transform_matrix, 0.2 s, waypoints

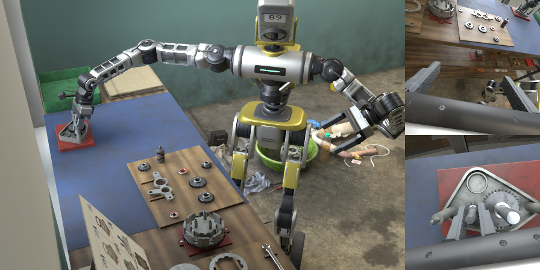R 347 -733 907, 25 -25 -94, -70 -71 1, 21. L 397 256 1070, 24 -78 -57, -91 -39 16, 110. Base. Camera 1705 242 1864, -81 -26 -53, -30 95 -2
right matrix: 0.670 -0.700 0.246 0.347 -0.654 -0.714 -0.250 -0.733 0.351 0.007 -0.936 0.907; gripper: 0.021
left matrix: 0.351 -0.906 0.239 0.397 -0.480 -0.393 -0.785 0.256 0.804 0.161 -0.572 1.070; gripper: 0.110
base: 0.000 0.000 0.000

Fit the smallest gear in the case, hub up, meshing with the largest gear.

right matrix: 0.666 -0.705 0.245 0.347 -0.658 -0.709 -0.253 -0.733 0.352 0.007 -0.936 0.907; gripper: 0.036
